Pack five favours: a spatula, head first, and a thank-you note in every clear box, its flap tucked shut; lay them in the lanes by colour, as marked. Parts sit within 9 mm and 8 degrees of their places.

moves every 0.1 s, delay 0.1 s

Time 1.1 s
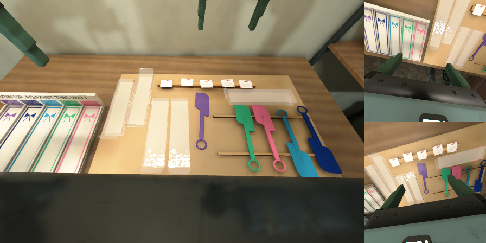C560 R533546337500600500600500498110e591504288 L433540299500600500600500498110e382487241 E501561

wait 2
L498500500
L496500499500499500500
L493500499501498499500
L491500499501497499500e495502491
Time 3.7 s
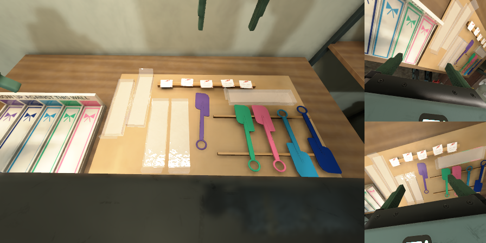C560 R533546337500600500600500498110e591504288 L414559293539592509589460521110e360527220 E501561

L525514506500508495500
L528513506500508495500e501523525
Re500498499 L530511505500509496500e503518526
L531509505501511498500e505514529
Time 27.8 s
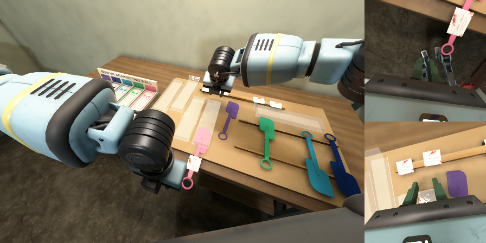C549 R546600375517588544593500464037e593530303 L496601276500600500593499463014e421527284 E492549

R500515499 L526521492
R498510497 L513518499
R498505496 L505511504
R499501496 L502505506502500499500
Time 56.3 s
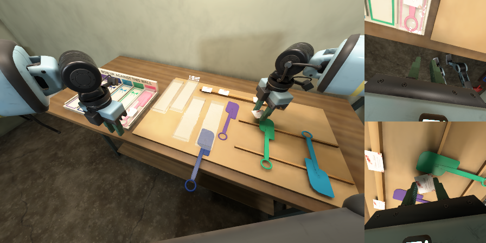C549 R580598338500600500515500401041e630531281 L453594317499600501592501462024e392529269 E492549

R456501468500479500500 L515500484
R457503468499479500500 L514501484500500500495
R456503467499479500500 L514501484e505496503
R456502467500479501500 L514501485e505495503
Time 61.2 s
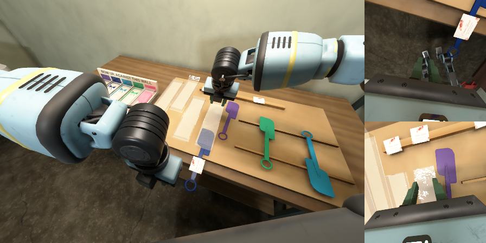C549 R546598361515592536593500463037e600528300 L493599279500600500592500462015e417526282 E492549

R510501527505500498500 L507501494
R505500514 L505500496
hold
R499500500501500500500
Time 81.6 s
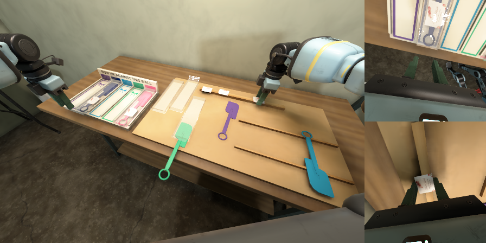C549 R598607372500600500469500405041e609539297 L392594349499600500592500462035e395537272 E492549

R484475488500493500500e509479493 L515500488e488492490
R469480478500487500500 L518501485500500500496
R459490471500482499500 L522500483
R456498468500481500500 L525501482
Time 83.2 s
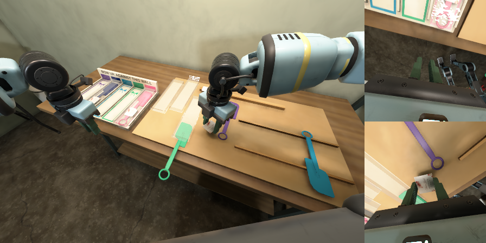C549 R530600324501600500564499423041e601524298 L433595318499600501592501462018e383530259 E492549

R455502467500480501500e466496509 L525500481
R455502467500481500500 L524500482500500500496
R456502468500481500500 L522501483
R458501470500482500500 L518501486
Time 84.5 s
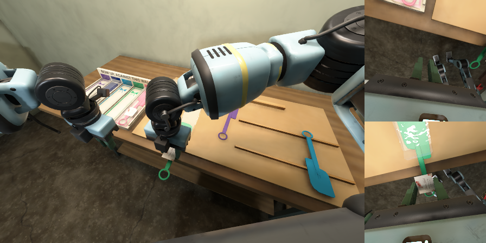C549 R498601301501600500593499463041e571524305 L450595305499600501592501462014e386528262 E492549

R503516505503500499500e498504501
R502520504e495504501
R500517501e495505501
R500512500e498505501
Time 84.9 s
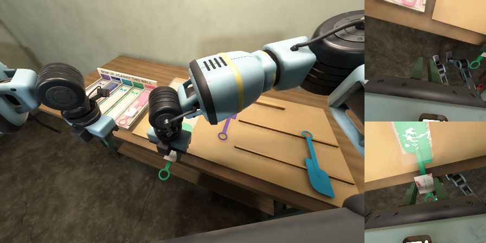C549 R498607302502600502593499463041e570526305 L450595305499600501592501462014e386529262 E492549

R500506500500500500506e501504501
hold
hold
hold
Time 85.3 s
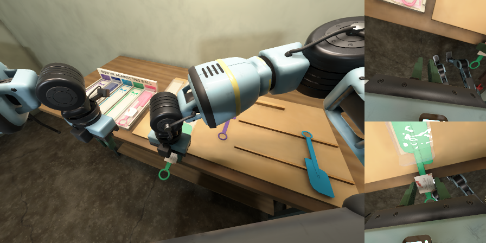C549 R498610302502600502593499463047e570528305 L450595305499600501592501462014e386529262 E492549

hold
R500488500 L504501497
R501476502501500500500 L508501494
R505470514503500499500 L510501492
R511472527504500498497 L511502492
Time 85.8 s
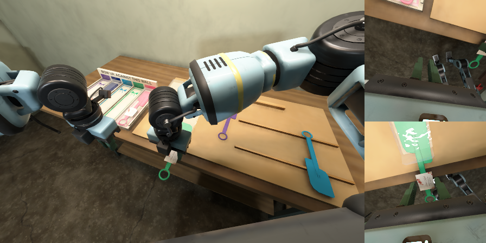C549 R499603303502600503593500463047e572524304 L452596303499600501592501462014e387529263 E492549

R516483541506500498500 L513503491
R519495549507500497500 L515503489
R521501554508500496500e507498499 L516503487
R521502554509500497500 L517503486
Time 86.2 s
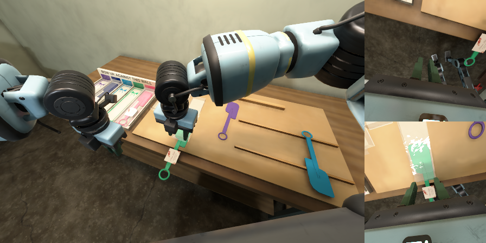C549 R505597318505599511593500463044e576522304 L457597299500600501592501462014e388529265 E492549

R520501553509500497500 L517503486e510497508
R521502553508500497496 L518503486e510495508
R521501553508500497500 L517503487
R521501553509500497500 L517503487
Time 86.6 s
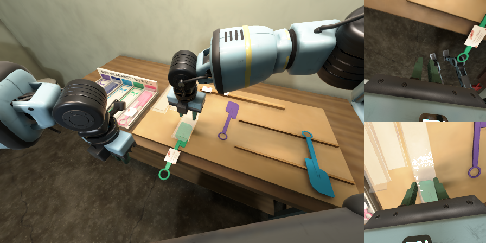C549 R514598341510597522593499463040e578523304 L464598293500600501592501462014e392527268 E492549

R520502553509500496500 L516504488
R520501553509500497497 L515503489
R519500552509500497500 L512502491
R519501548508500497500 L510501493
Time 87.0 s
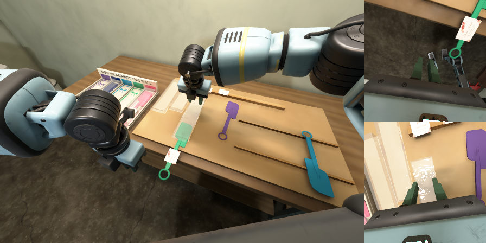C549 R523598364514593534593499463037e577526305 L471599288500600501592501462014e397528272 E492549

R515501539506499498500 L509502493
R510501527505499499500 L507502494
R504500514503500499500 L504501496
R500500505
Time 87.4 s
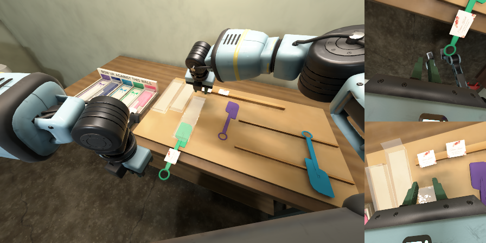C549 R530599381517589542593500464037e574531306 L475600285500600501592500462014e400528274 E492549

R499500500 L500500500
hold
R500501500 L504501499
R499508500 L520505491
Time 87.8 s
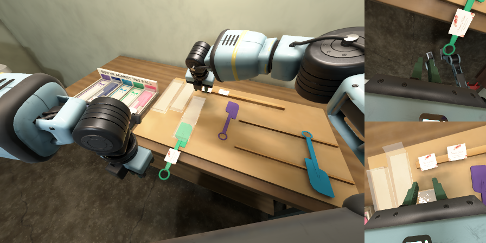C549 R530599382518588543593499463037e573531306 L475600285500600501592500462014e400528274 E492549

R499516500 L535510484
R500519499 L535517485e534506520
R500515498e498505501 L526521492
R499510497e499501500 L513518499
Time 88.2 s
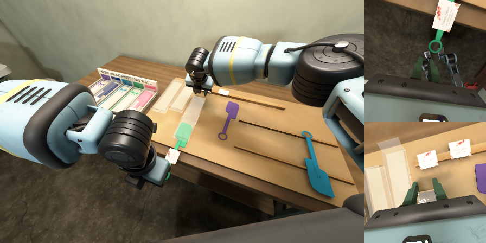C549 R529604382518588543593499463037e573534306 L486604279500600501592500462014e411530281 E492549

R498504496 L505511504500500499500
R498502495 L502505506501500499500
R499499496 L503501507503500498500
R498500495 L504500508506500497500
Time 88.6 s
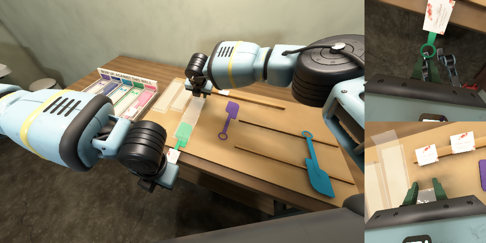C549 R529606380518588543593499463037e573534306 L490609280501600501592500462014e415533283 E492549

R497500493 L504500511509500497500
R496501491 L505499514512500496500
R496501490 L506500516513500495500
R496501488 L506500518514500494500
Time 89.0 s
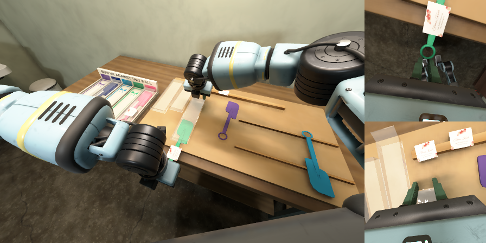C549 R528606377518588543593499463037e574533306 L492609285506599513592500462014e415532283 E492549

R495501488 L507500519516500494500
R495501488 L507500519516500494500
R496500488 L508500519516500493500
R496500488 L507499519515500493500
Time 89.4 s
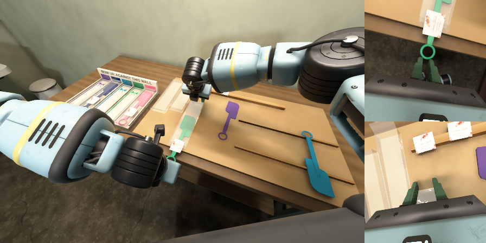C549 R526606373518588543593499463037e574531306 L495609293514593535592500462014e414534283 E492549

R496500490 L507499518514500494500e500506501
R496500490 L506499516513500495500e502507501
R496501491 L505499514511500496500
R497500494 L503500510508500497500
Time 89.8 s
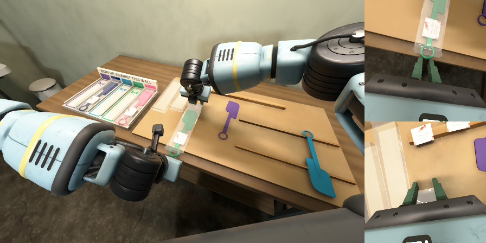C549 R524606367518588543593499463037e575529305 L499609301523581554592499462014e414538283 E492549

R498501496 L502500505
L498498495496500502500
L494496486488500505500
L492490482483500507500
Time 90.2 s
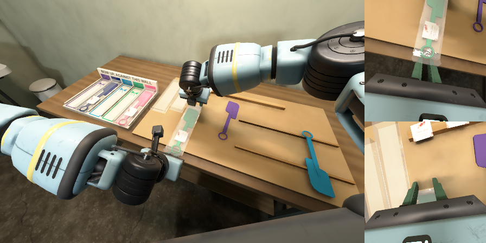C549 R523606366518588543593499463037e575529305 L499609302524579556592499462014e414539283 E492549

L493484483482500507500e501472498
Re500499500 L497478490482500507500e505470497
L500476498482500507500e507474498
L502482505483500507500
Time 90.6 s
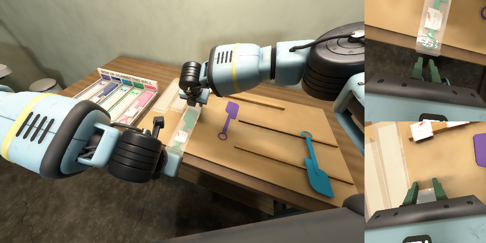C549 R523607366518588543593499463037e575530306 L496603296515593535592500462014e414529282 E492549

L504490510485500506500
R500500500 L506497512490500504500
L505505511495500502500
L502513505497500501500
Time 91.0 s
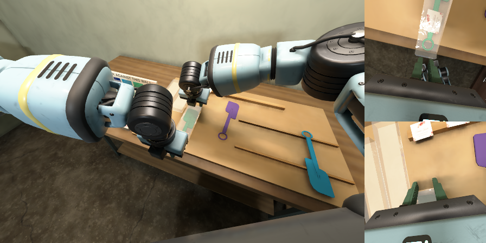C549 R523607366518588543593499463037e575530305 L498598300506599514592500462014e420526283 E492549

L499518500
L499520498497500501500
L500520499496500501500
R500500499 L500517500497500501500e506508503
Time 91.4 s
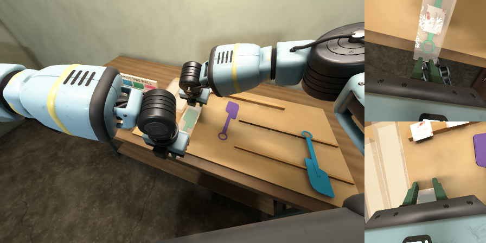C549 R523607366518588543593499463037e575530306 L498605300504599510592500462014e422531285 E492549

R499500497 L500513500498500501500
R498500493 L500507500
R496500491
R496501490
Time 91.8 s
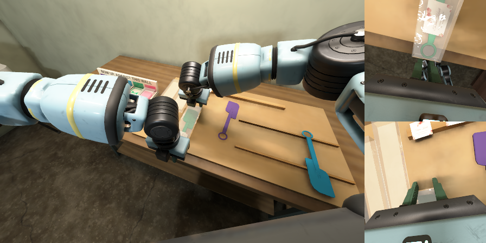C549 R523606364518588543593499463037e576529305 L498609300503600507592500462014e423532285 E492549

R495501488
R495501490
R494501490
L501499505
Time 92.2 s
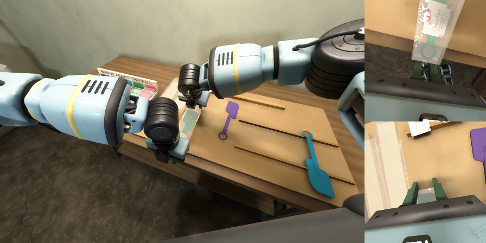C549 R523606362518588544593499463037e576528305 L498610299502600506592500461014e423532285 E492549

hold
hold
R498501499 L499497498501499499500
R500498504 L496495490501499500510
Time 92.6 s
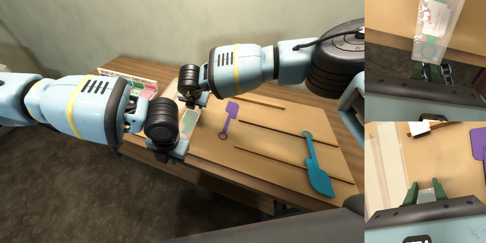C549 R522606362518588544593499463037e576528305 L498610298502600505592500461014e423532285 E492549

R502487506e501491498 L496491490499500501500
R504477502499500501507 L499486495498500501521
R511471493498500501500 L503484499498500501500
R521472483495500502511 L506485498498500501522
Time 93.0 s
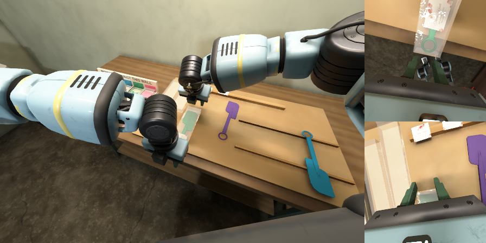C549 R523600362517589543593500463044e577525304 L497605295501600503592500462038e421530285 E492549

R530478475492501503500 L513486497498500500500
R535484469491501504511 L518487497498501500522
R536488468491500503500 L519490497e519492503
R534489470491500503504 L517493497500500501510e518494503
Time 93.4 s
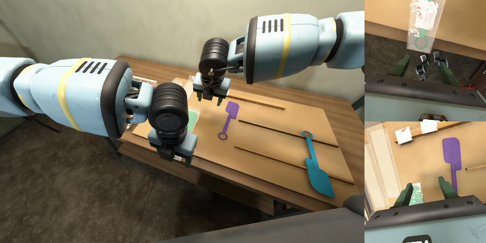C549 R538590350513594531593500463066e597518298 L503599294501600500592500461074e427527286 E492549

R527491475492501503500 L515496497e516498503
R519494483495501502500 L513498497e511499502
R510498491497500500500 L507500499e506500501
Le502499500
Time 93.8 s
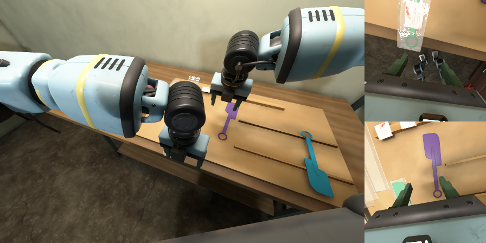C549 R547588342510597524593500462070e607517293 L508598293500600501592500461083e433526287 E492549

L500499500
hold
hold
hold
B505501500
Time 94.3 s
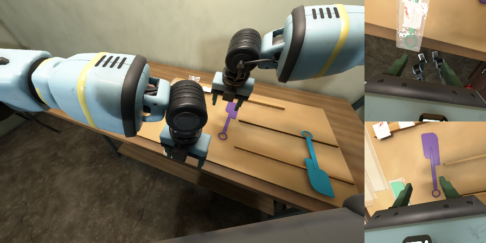C549 R547587342510597523593499462070e607517293 L509598293500600501592500461083e433526287 E492549

B517504501
B530508503
B538510504
B535509503
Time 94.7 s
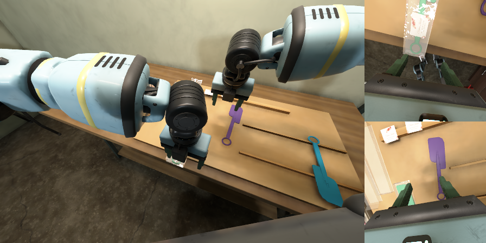C548 R546587342510597524593500463070e608517292 L509598293500600501592501461083e434526285 E492549

B521505501
L502498497500501500500
L502498496
hold
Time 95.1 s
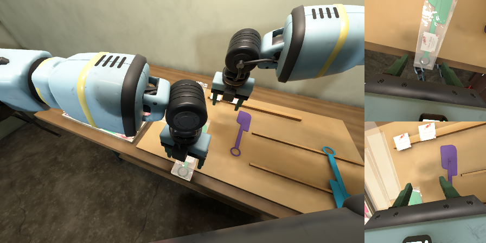C549 R547587342510597523593499462070e607517294 L509598293500600500592500461083e433526287 E492549

hold
hold
hold
hold
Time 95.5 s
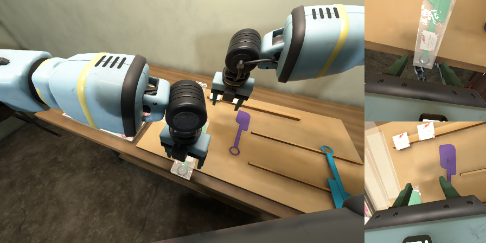C549 R547587342510597523593499462070e607517293 L509598293500600500592500461083e433526286 E492549

hold
L500502500500500500494
L500510500
L500519501500500500492
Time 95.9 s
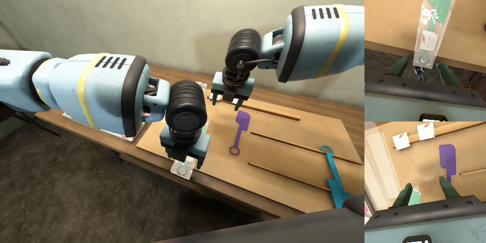C549 R547587342510597523593499462070e607517293 L509599293500600501592500461077e433527287 E492549

L500523501
L499521501
L500514500
L500506500
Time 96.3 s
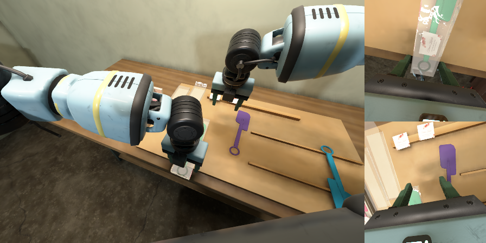C549 R547587342510597523593499462070e607517293 L508607293500600500592500461071e433531288 E492549

L500502500
hold
L500500500500500500487
hold
hold
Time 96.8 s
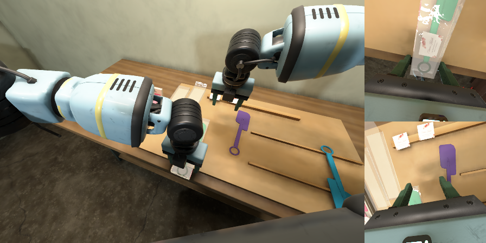C549 R547587342510597523593499462070e607517293 L509608293500600500592500461063e433532288 E492549

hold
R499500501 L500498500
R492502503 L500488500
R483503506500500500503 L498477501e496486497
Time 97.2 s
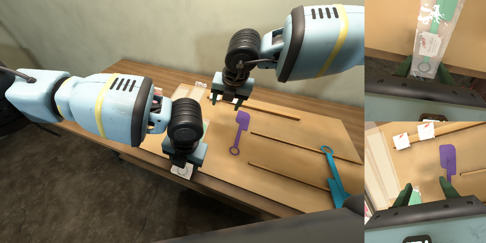C549 R546587342510597523593499462070e607517294 L508607293500600500592500461061e433532288 E492549

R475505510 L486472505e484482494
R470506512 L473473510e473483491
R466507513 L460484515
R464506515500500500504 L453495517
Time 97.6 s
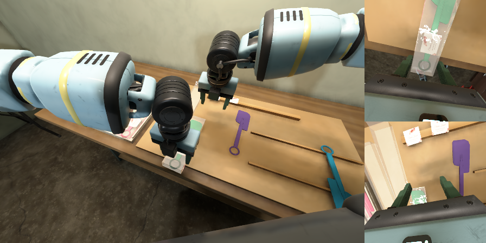C549 R535590346510597523593499462073e598518298 L501596296500600501592500461063e427526285 E492549

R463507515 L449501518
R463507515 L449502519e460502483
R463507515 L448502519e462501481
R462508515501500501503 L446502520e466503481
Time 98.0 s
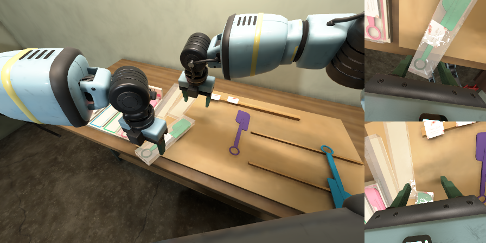C549 R519593353511597523593499462077e581522303 L480596304501600500591499458069e409527279 E492549

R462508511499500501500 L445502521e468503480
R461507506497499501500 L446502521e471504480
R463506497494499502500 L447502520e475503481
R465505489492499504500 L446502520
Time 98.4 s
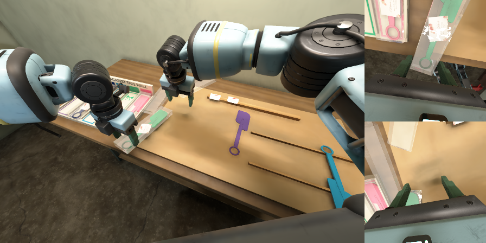C549 R503596357509598520593499463080e564527305 L458597312501600500590499457065e395529271 E492549

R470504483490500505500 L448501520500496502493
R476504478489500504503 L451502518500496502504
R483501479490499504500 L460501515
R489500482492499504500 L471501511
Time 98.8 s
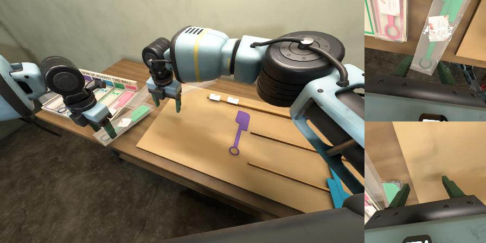C549 R491598349503600505593499463083e554532304 L438598320501600499591499458064e386532264 E492549

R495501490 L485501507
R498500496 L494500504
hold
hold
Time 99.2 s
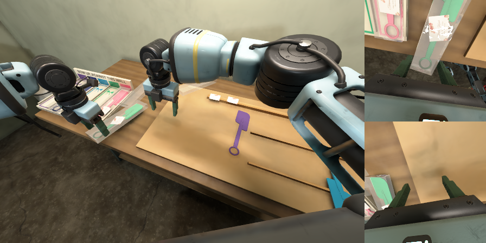C549 R489598345500600500593500464083e553533304 L433598322500600500591500458064e384533262 E492549

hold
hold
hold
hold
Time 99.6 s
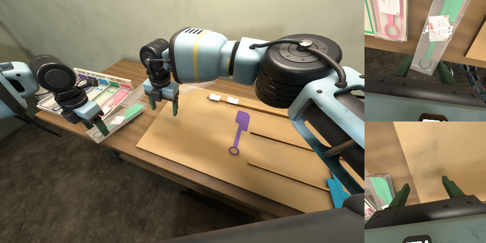C549 R489598345500600500593500464083e554533304 L433598322500600500591500458064e384533262 E492549

L499506501e501497500
L499512501
L499515501
L499516502
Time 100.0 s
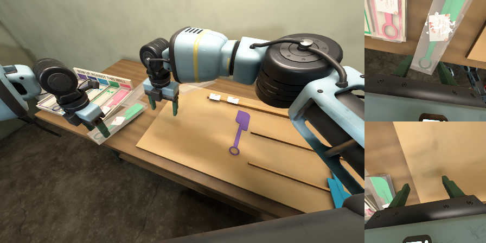C549 R489597345500600500593500464083e554533304 L433601322500600500591500458064e384532262 E492549

L499515502
L499514502501497501513
hold
L500503501500497500500
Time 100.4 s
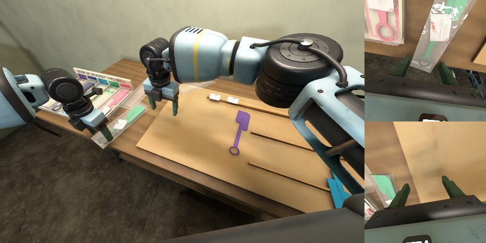C549 R489597345500600500593500464083e554533304 L432607322500600500591500458077e385535262 E492549

hold
hold
hold
hold
